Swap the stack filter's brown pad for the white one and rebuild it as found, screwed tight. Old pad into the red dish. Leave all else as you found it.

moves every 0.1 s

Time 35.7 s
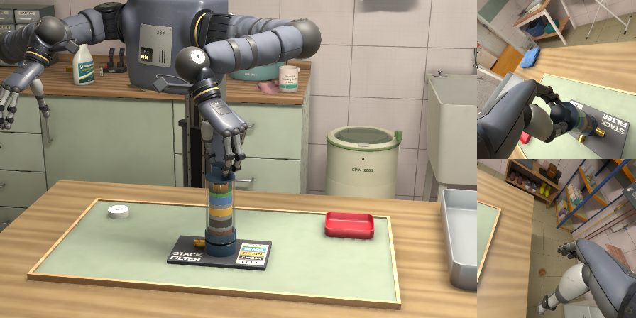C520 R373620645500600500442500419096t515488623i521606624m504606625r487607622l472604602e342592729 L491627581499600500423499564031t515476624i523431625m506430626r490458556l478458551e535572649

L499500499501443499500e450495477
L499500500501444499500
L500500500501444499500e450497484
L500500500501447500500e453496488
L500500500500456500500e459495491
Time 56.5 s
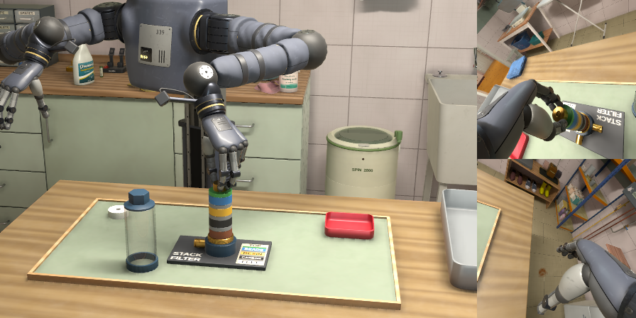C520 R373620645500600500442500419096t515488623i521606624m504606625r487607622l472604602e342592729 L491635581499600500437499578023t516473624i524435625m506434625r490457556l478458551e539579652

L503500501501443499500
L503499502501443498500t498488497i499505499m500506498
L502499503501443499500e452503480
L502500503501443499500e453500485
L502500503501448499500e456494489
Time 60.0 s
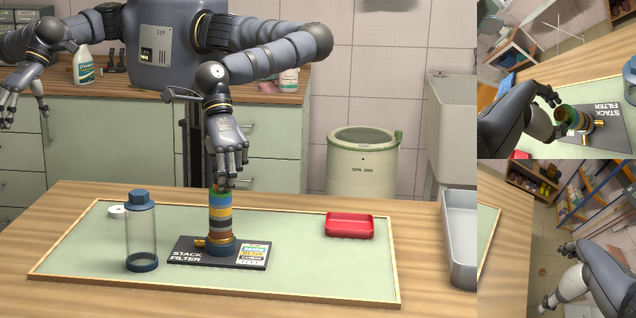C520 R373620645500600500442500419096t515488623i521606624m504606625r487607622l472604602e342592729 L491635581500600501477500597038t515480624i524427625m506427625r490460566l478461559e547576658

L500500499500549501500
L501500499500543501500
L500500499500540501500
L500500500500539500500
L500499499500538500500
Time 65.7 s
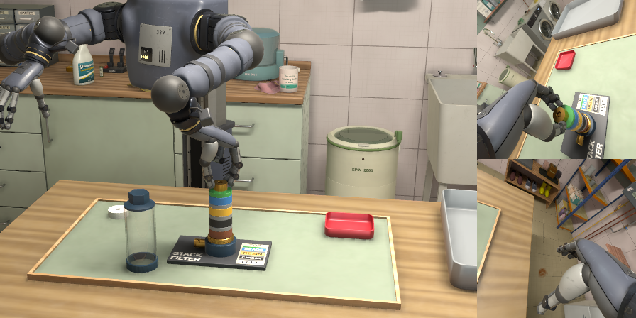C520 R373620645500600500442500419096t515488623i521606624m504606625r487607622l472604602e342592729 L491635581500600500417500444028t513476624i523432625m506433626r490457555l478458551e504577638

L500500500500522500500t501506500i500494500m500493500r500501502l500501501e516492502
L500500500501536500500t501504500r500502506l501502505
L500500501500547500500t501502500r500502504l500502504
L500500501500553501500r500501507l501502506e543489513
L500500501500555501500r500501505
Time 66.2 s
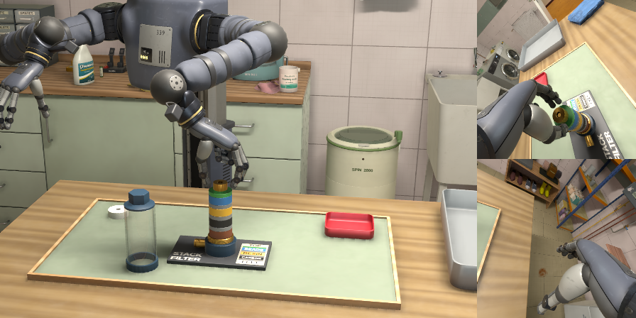C520 R373620645500600500442500418096t515488623i521606624m504606625r487607622l472604602e342592729 L491635581500600500401500510039t514480624i523427625m506426626r490459561l478461556e519572642

L500500501500555500500r500501505l501500504
L499500501500554500500r500500502l500500502
L499500500500554500500r500500501e544507525
L500500501500554500500
L500500501500554500500
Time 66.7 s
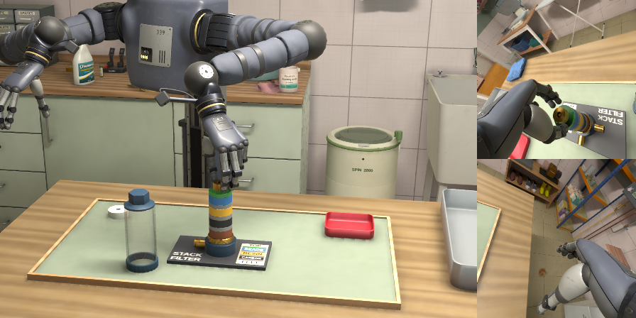C520 R373620645500600500442500418096t515488623i521606624m504606625r487607622l472604602e342592729 L491635581500600500456500590040t515480624i523426625m506426626r490460566l478461559e543574654

L500499500500554501500
L500499500500549501500
L501500500500543501500
L500500499500540501500
L500500499500539500500
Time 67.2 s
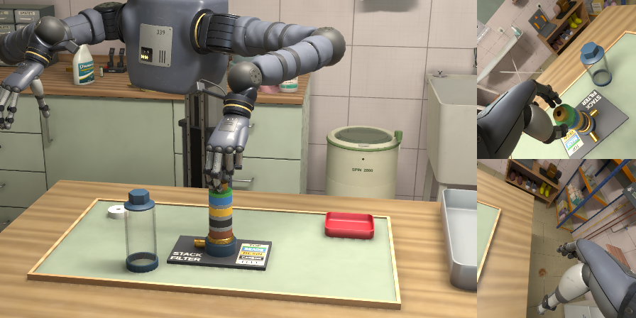C520 R373620645500600500442500419096t515488623i521606624m504606625r487607622l472604602e342592729 L491635581500600500541500591040t515480624i523426625m506426626r490460566l478461559e554579664

L501500500500538500500
L501500500500538500500
L500500500500539500500e486495488
L499499500500541500500
L499499499500545501500
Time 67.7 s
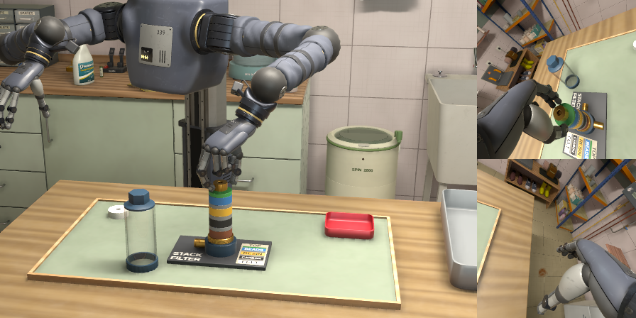C520 R373620645500600500442500419096t515488623i521606624m504606625r487607622l472604602e342592729 L492635581501600500591499542040t515480624i523426625m506426626r490460566l478461559e549578659

L499500500500550501500
L499500500500552501500
L499500500500550500500
L499500500500546500500
L499500501500537499500
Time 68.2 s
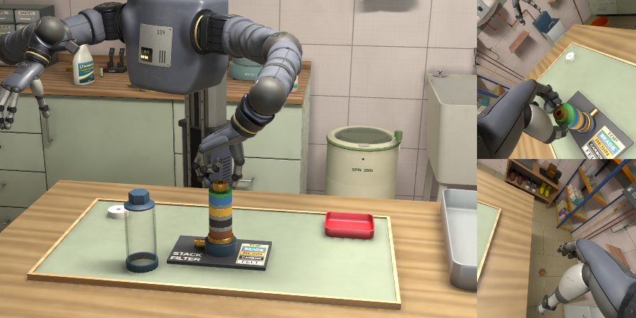C520 R373620645500600500442500419096t515488623i521606624m504606625r487607622l472604602e342592729 L491635581499600500589501455040t515480624i523426625m506426626r490460566l478461559e522580643

L499500502500526499500t500495500i500505500m500506500
L501500502500514499500
Lt500495500i500505500m500506500
L502500500500501499500t500496500i500505500m500506499
Lt500496500i500505500m500506499
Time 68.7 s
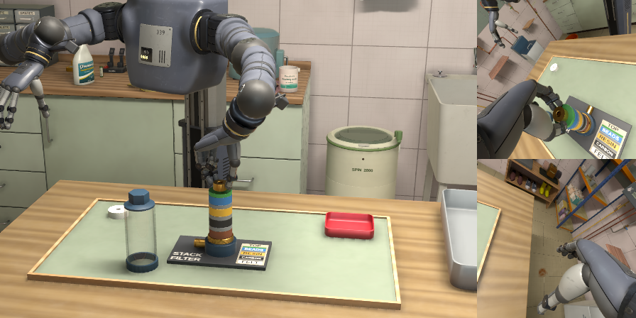C520 R373620645500600500442500418096t515488623i521606624m504606625r487607622l472604602e342592729 L491635581499600500575501434028t515475624i523432625m506432626r490460566l478461559e508582639

Lt500496500i500505500m500501499
L500500500500495499500t500498499i500501499m500502499
L501500499500484500500t501492498i500503499m500504498r500500499l501500499
L501500500500473500500t501488497i499505498m500506498r500500497l501500497
L501499500499462500500t501488497i499506498m500506498
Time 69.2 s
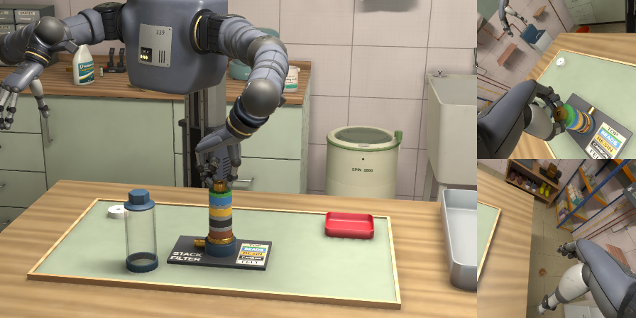C520 R373620645500600500442500418096t515488623i521606624m504606625r487607622l472604602e342592729 L491635581501600501588500452024t515472624i524434625m506434625r490460565l479461558e520580642

L501499500499455500500t502488497i499508498m500507498r500500497l501500497e563494530
L500499500499449501500t502487496m500508497r500500497l501499497
L500499500499447501500i498508498
L500499500499451501500t502486496r500500497l500500498
L500499500500456501500r500500497l500500498
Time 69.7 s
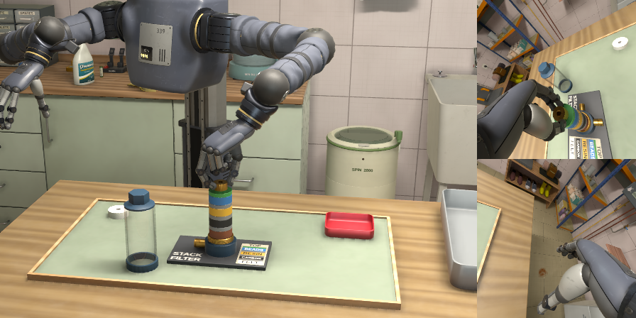C520 R373620645500600500442500419096t515488623i521606624m504606625r487607622l472604602e342592729 L491635581501600500593499537023t515472624i524434625m506434625r490460560l479460554e548579658

L500500500500459500500
L500500500500460500500
L500499500500460500500m500507498r500499498l500499499
L500499500500460500500
L500499499499460500500
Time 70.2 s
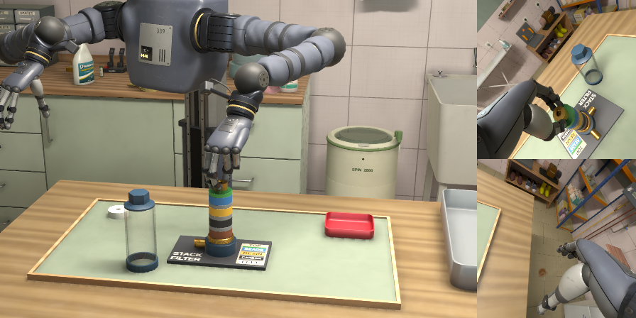C520 R373620645500600500442500419096t515488623i521606624m504606625r487607622l472604602e342592729 L491635581500600501543499590023t515472624i524434625m506434625r491459557l479460552e554580664

L500499499499459500500r499499499l500499499
Re499500500 L500499499500454500500e485495485
L500499499500449500500
L501499499500446500500r500498499
L501500499500445500500e462489472
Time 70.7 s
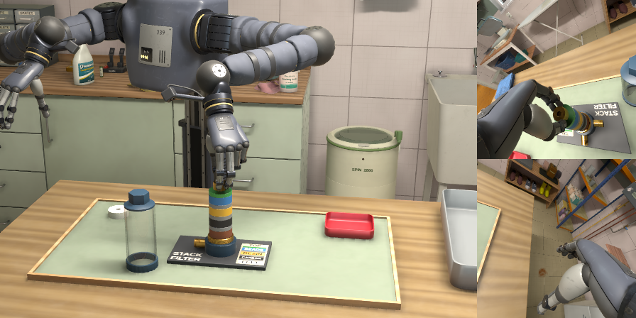C520 R373620645500600500442500419096t515488623i521606624m504606625r487607622l472604602e342592729 L491635581499600500459500591023t515473624i524435625m506435625r490458556l478459551e544577655

L501499499500444499500
L501499499501444499500
L500500499501445500500
L501499500501445500500e453500480
L501499500501444500500t504484496
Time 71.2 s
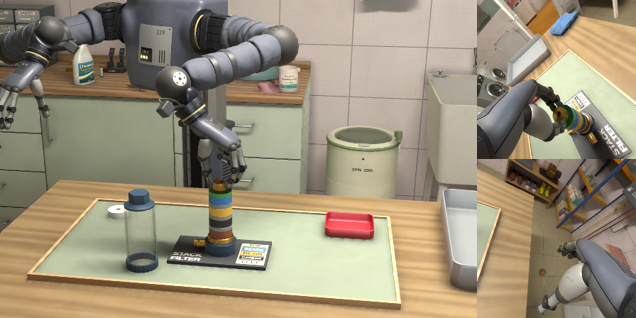C520 R373620645500600500442500419096t515488623i521606624m504606625r487607622l472604602e342592729 L491635581499600500401500514023t513473624i523436625m506435625r490457556l478459551e521575642

L501499500500445500500
L500500500500454500500e461504491
L500500500501465500500e466498495
L501499500501480500500
L501499500500492501500
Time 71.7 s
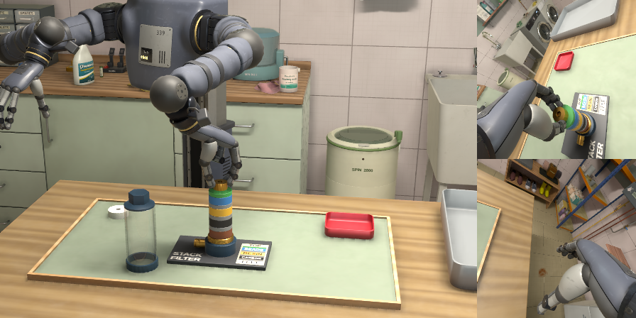C520 R373620645500600500442500419096t515488623i521606624m504606625r487607622l472604602e342592729 L491635581501600500417501445023t514473624i523436625m506435625r490457556l478459551e503577638

hold
Lt505485496
Lt505487497i499505499m499506498
Lt502494499i500502499m500502499
L501500500500501500500t499500500i500499500m500499500
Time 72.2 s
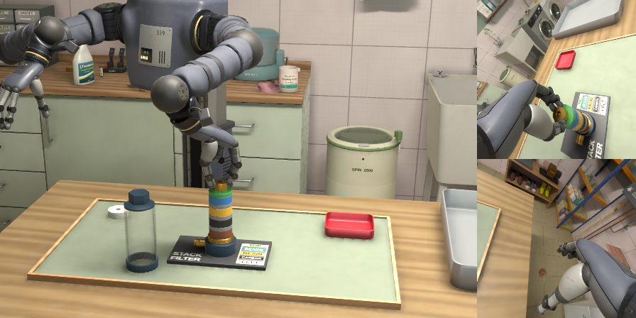C520 R373620645500600500442500419096t515488623i521606624m504606625r487607622l472604602e342592729 L491635581500600500417500444024t515473624i524435625m506435625r490457556l478459551e503577638

Lt499502500i500498500m501498500
Lt500503500i500497500m500497500
L500500500500508501500t500503500i500496500m500496500
L499500500500520501500t501505500i500494500m500494500r500502504l500500502
L500499500500535500500t501504500m500495500l500501503e527487506
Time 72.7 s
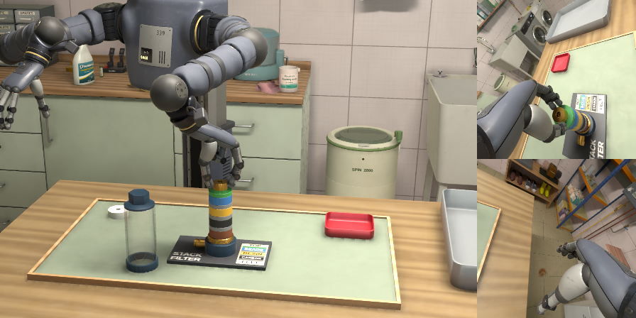C520 R373620645500600500442500418096t515488623i521606624m504606625r487607622l472604602e342592729 L491635581500600500410500456033t514478624i524430625m506430625r490457556l478459551e507575639

L500499500500547500500t501502500r500502507l501502506
L500500501500553500500
L500500501500554500500i500499500l500500503
L500500501500554500500r500500502l500500502e545497519
L500500501500554500500r500500502l500500502
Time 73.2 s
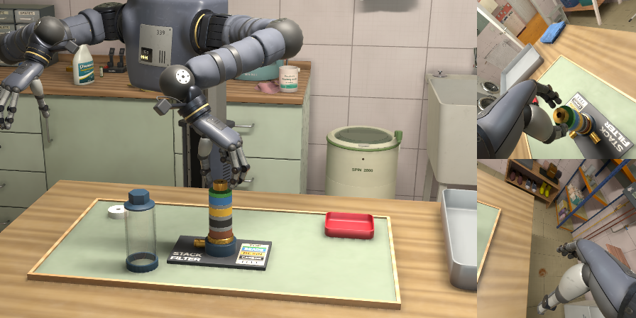C520 R373620645500600500442500418096t515488623i521606624m504606625r487607622l472604602e342592729 L491635581500600500412500547039t515480624i524427625m506426625r490459564l478460557e528571646

L499500501500554500500r500500502
L500500501500554500500r500500502
L500499500500555500500
L500499500500554501500
L500500500500549501500
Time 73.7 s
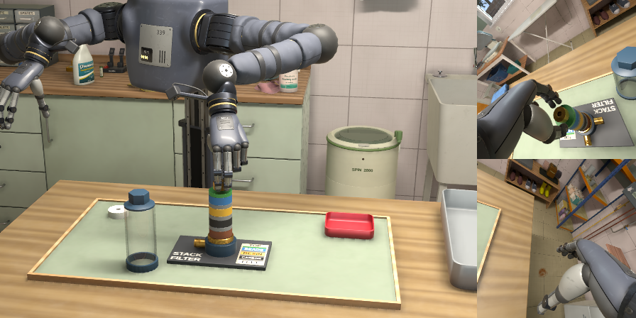C520 R373620645500600500442500419096t515488623i521606624m504606625r487607622l472604602e342592729 L491634581500600500493500600039t515480624i524426625m506426625r490460566l478460559e550577660

L501500500500544501500
L500500500500541500500
L500500500500539500500
L501500499500538500500
L501500499500538501500
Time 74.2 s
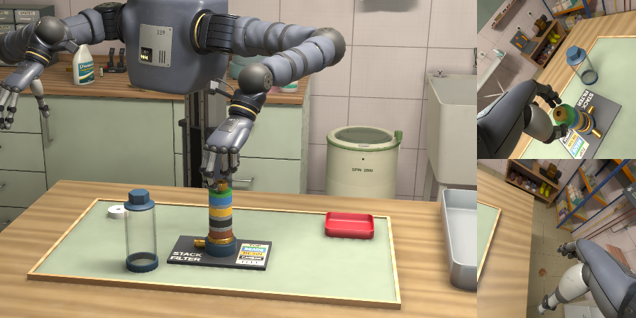C520 R373620645500600500442500419096t515488623i521606624m504606625r487607622l472604602e342592729 L491635581501600500564500577039t515480624i524426625m506426625r490460566l478460559e553579663

L500500500500539500500e487494488
L499499500500540500500
L499499500500544500500
L499500500500550500500
L499500500500552501500
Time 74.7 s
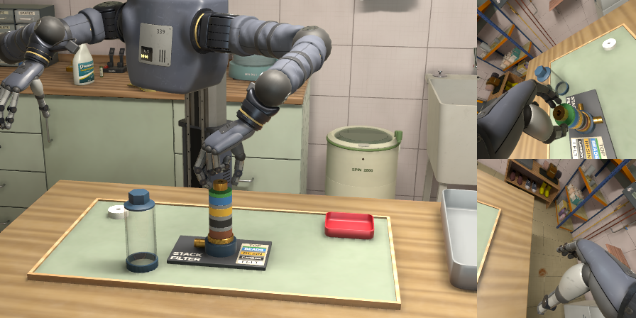C520 R373620645500600500442500419096t515488623i521606624m504606625r487607622l472604602e342592729 L492634581501600500600499509039t515480624i524426625m506426625r490460566l478460559e541577653

L499500500500550500500
L499500500500546500500
L499500501500538500500
L500500501500528499500t500495500i500504500m500505500
L500499501500516499500
